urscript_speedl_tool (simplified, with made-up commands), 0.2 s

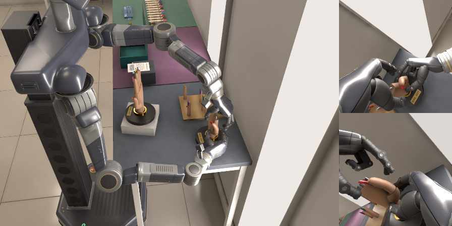R 183 962 901, -5 6 100, 100 0 5, 22, tips 15 29 124, 24 65 126, 7 68 124, -10 43 56, -22 41 51. L 179 886 885, -27 95 18, -92 -31 24, 64, tips 15 -13 124, 22 -96 127, 11 -88 126, -10 -40 66, -21 -39 60. Base. Camera 1046, 0 69 73, 100 0 0

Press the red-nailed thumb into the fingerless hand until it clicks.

right: speedl(in_tool([0.000, 0.000, 0.000, 0.00, 0.00, 0.00]), a=5)
right: rq_move(235)
right: set_thumb([0.005, 0.003, -0.002])
right: set_index([0.000, 0.000, 0.000])
right: set_middle([0.000, 0.003, 0.006])
right: set_ring([0.000, 0.000, 0.000])
right: set_little([0.000, 0.000, 0.000])
left: speedl(in_tool([0.006, 0.015, -0.004, 0.00, 0.00, 0.00]), a=5)
left: rq_move(84)
left: set_thumb([0.000, 0.000, 0.000])
left: set_index([0.003, -0.010, -0.001])
left: set_middle([0.000, 0.000, 0.000])
left: set_ring([0.000, 0.000, 0.000])
left: set_little([0.000, 0.000, 0.000])
set_base([0.000, 0.000, 0.00])
